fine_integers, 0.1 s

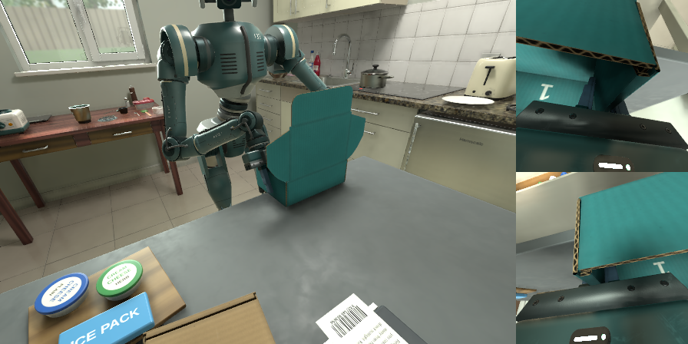R 453 -109 829, 52 0 -85, 0 100 1, 9. L 469 115 842, 53 3 -84, 2 100 5, 24. Base. Camera 948 -442 1203, -76 44 -47, 52 85 -4
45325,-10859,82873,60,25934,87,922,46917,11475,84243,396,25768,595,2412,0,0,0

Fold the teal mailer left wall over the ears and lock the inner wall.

45452,-10960,81570,-8,25866,50,650,47225,12179,84138,270,25711,1009,1412,7,5,0
